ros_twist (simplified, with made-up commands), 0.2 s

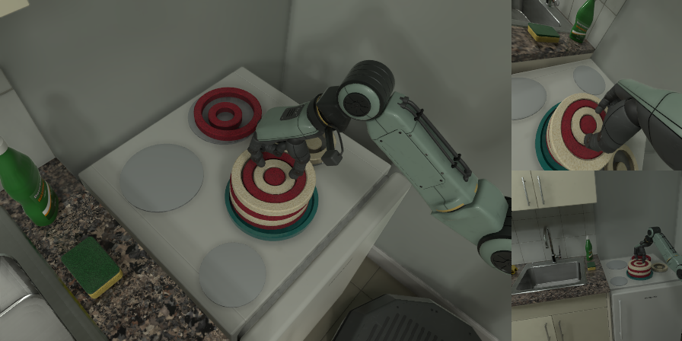R 580 70 978, -4 0 -100, 98 19 -4, 32, tips 19 21 149, 20 92 150, 8 52 89, -13 49 79. Base. Camera 358 485 1614, 32 -49 -81, -81 -59 3

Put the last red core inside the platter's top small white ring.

twist: {linear: {x: -0.050, y: -0.022, z: 0.021}, angular: {x: -0.07, y: 0.14, z: 0.00}}
gripper: {position: 0.032}
thumb: {thumb_x: 0.000, thumb_y: 0.000, thumb_z: 0.000}
index: {index_x: 0.000, index_y: 0.000, index_z: 0.000}
middle: {middle_x: 0.000, middle_y: 0.000, middle_z: 0.000}
ring: {ring_x: 0.000, ring_y: 0.000, ring_z: 0.000}
cmd_vel: {linear: {x: 0.000, y: 0.000}, angular: {z: 0.00}}
